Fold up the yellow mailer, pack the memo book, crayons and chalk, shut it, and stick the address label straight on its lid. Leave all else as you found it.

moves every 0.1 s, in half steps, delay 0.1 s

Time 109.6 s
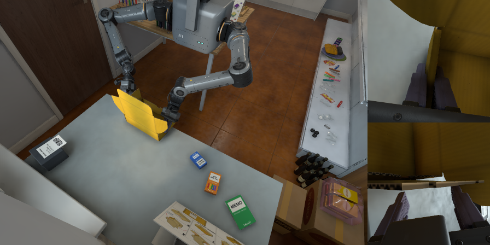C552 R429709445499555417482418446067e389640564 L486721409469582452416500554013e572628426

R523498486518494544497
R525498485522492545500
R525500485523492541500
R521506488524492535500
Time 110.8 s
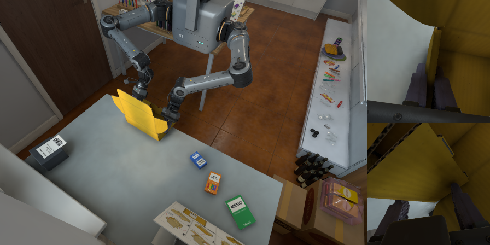C552 R439712439466575443552465422067e405632521 L486721409469582452416500554013e572628426

R504518501519474518487
R502516500519472518500
R502514500517470518483
R504514501517470518500
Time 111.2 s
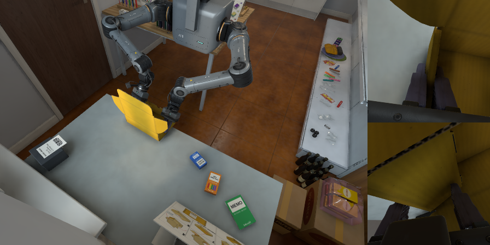C552 R439715439466578447568482429066e408631517 L486721409469582452416500554013e572628426

R504514501515470517500
R502514500515470517500
R498514502515470517500
R496514501515472515500e503486493
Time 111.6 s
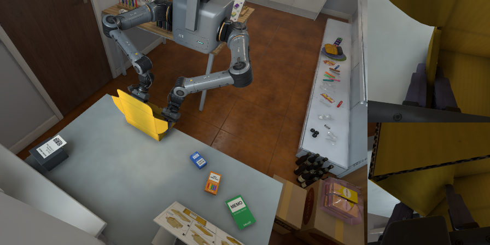C552 R440717439467580449586502449050e409629515 L486721409469582451416500554013e572628426

R495512505515474515462e506484491
R493506507510490510500
R490504510505508505500
R490502508504516503500
